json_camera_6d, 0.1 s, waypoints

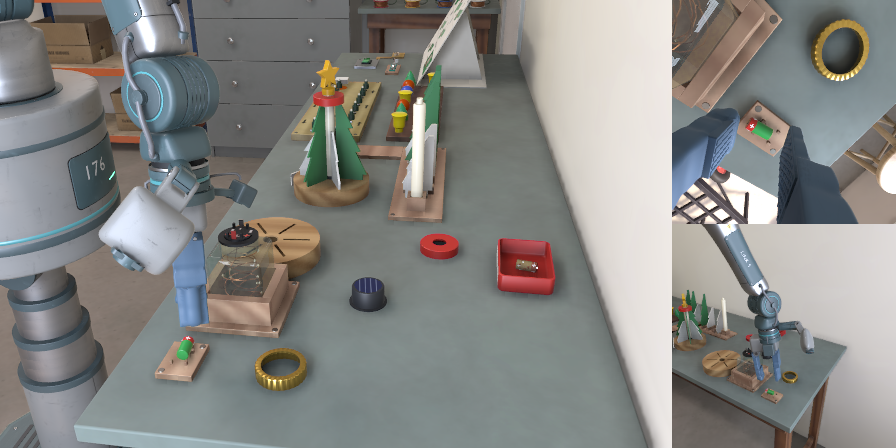R -163 102 757, 3 96 29, 26 27 -93, 39. Base. Camera 500, -3 -89 -45
{"arm": {"position": [-0.163, 0.102, 0.757], "rotation": [0.966, -0.102, 0.238, 0.257, 0.272, -0.927], "gripper": 0.039}, "base": [0.000, 0.000, 0.000]}

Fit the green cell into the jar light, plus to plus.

{"arm": {"position": [-0.181, 0.127, 0.761], "rotation": [0.999, -0.002, -0.044, -0.041, 0.339, -0.940], "gripper": 0.039}, "base": [0.000, 0.000, 0.000]}
